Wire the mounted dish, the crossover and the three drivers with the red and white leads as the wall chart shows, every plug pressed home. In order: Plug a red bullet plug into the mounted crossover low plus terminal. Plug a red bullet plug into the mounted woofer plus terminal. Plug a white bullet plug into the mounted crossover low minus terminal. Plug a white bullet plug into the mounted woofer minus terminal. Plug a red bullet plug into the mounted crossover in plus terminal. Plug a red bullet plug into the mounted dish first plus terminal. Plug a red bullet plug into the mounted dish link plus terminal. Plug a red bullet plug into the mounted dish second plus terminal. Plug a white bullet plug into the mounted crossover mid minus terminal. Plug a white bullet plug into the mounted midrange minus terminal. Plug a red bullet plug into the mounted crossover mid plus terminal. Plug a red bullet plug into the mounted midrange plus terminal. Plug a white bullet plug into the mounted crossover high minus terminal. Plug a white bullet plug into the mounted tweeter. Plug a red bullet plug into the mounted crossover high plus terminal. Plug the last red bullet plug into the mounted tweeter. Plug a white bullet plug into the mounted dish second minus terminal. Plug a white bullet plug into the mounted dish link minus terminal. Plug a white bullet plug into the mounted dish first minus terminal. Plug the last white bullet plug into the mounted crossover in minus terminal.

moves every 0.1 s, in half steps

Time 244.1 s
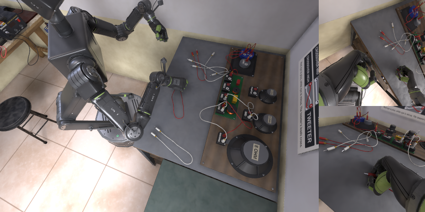C563 R515707391510591540598497483001t519534604i519557606m506544573r490540564l479540558e453680308 L491673450513545412444430456004t517467607i518439608m507457574r490460566l479460559e414686493

Ri501493497m500500497r500500497l501500498
Rt499506499i501493498m500500497r500500497l500500498
Rt499507498i501493497m500500497r500500497l500500498
R501496498503500499500m500500497r500500497l500500498
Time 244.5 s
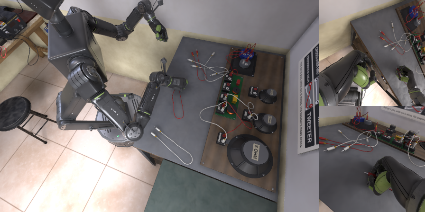C563 R515707391510591540598497483000t519535605i519556607m506544569r490540561l479540555e453680308 L491673450513545412444430456004t517467607i518439608m507457574r490460566l479460559e414686493

R506472496509500493500
R513436494512500486500m500500497r500501497l500501498
R518398492507500481500t499504498i500495498m500500497l500501498
R526378493497500480500t500502499i500497499m500500497e539464501
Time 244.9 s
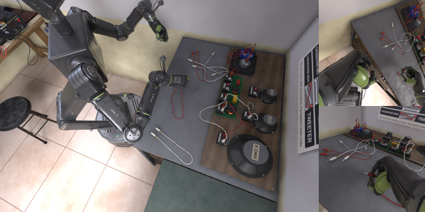C563 R518695390518587546598489482000t518535605i519555607m506544565r490541558l478541552e454678305 L491673450513546412444430456004t517467607i518439608m507457574r490460566l479460559e414686493

R535376493486498481500m500501498r499501499l500501499e555454514
R548382489473494482500m500501500r499502500e565446526
R559392483459492484500e570438535
R567408478448490485500
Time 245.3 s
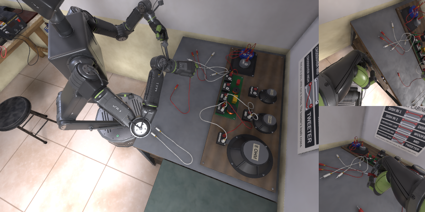C563 R529670387528591530596474490000t518535606i519556608m506545564r490542557l478542551e467666310 L491674450513546412444430456004t517467607i518439608m507457574r490460566l479460559e414686493

R571432473442488488500t500503498
R573456469442488489500t500504498i501496498r500500499
R573476469441486491500t500505497i501495497m500500499
R574492467441486491500t500506497i501494497
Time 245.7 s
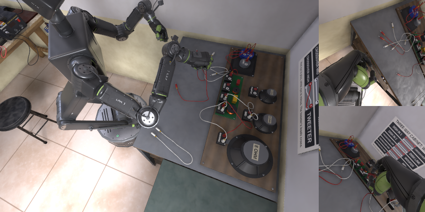C563 R545660379534594492594467512000t518535606i519556607m506545564r490543557l478542551e477655316 L491673450513546412444430456004t517467607i518439608m507457574r490460566l479460559e414686493

R573508465441484491500t500507497
R571522464440484493500t500507496i501493496r500501499
R569534463440484493500
R565542466440482493500t501509496i502492496
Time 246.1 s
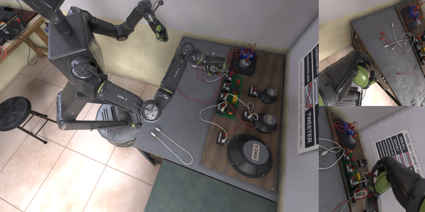C563 R561664370541581458589474536000t518535605i519555607m506545563r490543556l478542551e480651320 L491673450513546412444430456004t517467607i518439608m507457574r490460566l479460559e414686493

R561548466442482494500
R553552470442482494500e504500510
R545552475443480492500
R533542481449482492500
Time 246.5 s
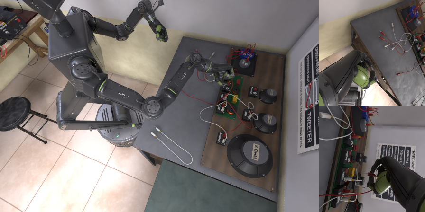C563 R574673362551555434582490556000t519535606i521556608m506545563r490543556l478542551e481650322 L491674450513546412444430456004t517467607i518439608m507457574r490460566l479460559e414686494

R517530490463486496500
R506516496479490498500t501507496i500493496
R501506498490494498500t500505498i499495498l500500499
Rt500504498i499496498
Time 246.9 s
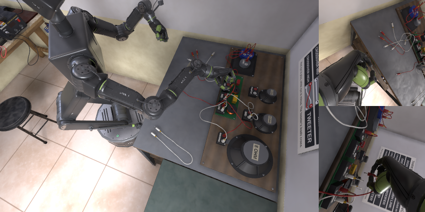C563 R577677360557541429578500563000t519535606i520555608m506545563r490543556l478542551e481652323 L491673450513546412444430456004t517467607i518439608m507457574r490460566l479460559e414686494

Rl501500501
Rm500500501r500499501
hold
R497498501
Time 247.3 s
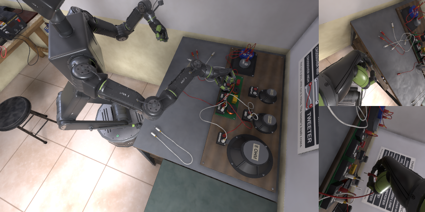C563 R577677360557541429578500563000t519535606i519555608m506545564r490543557l479542552e481652323 L491673450513546412444430456004t517467607i518439608m507457574r490460566l479460559e414686494

hold
hold
R497512503500500494500
R494528504502500490500
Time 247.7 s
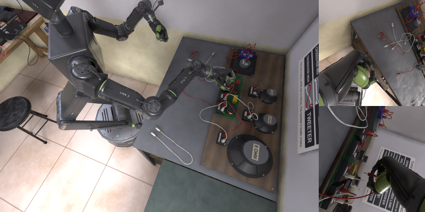C563 R577678360558540429578499563000t519535606i519555608m506545564r490542557l479542552e480653323 L491673450513546412444430456004t517467607i518439608m507457574r490460566l479460559e414686493

R495540502
R495540502i501497499
R495534502t501504498
R497524501
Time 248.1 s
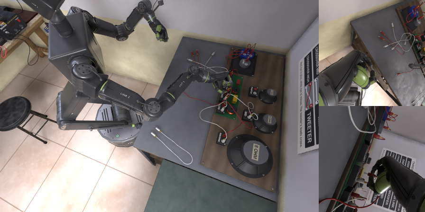C563 R577687361559539429578496563000t519535606i519556608m506545564r490542557l479542552e479657323 L491674450513546412444430456004t517467607i518439608m507457574r490460566l479460559e414686493

R498514499
R498510499
R498508499
R497508501
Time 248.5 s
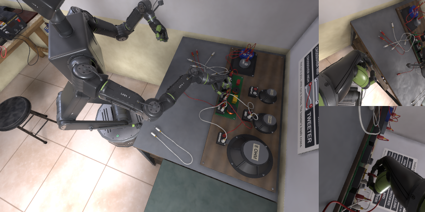C563 R577690360559539429578496563000t519535606i519556608m506545564r490542557l479542552e479658324 L491673450513546412444430456004t517467607i518439608m507457574r490460566l479460559e414686493

R497504501
hold
Rt500505497i500495497
Rt500506497i500494497
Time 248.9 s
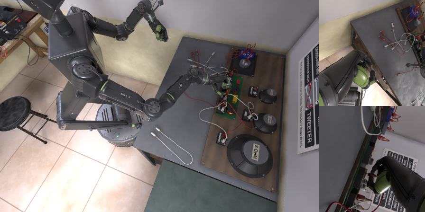C563 R576691361559539429578496563000t519535606i519556608m506545564r490542557l479542552e479659324 L491673450513545412444430456004t517467607i518439608m507457574r490460566l479460559e414686493

Rt501507497m500500499r500501499l500500499
Rt501508496i501493496
R500500500t501510495i502491495
R500504500t502516491i503486491
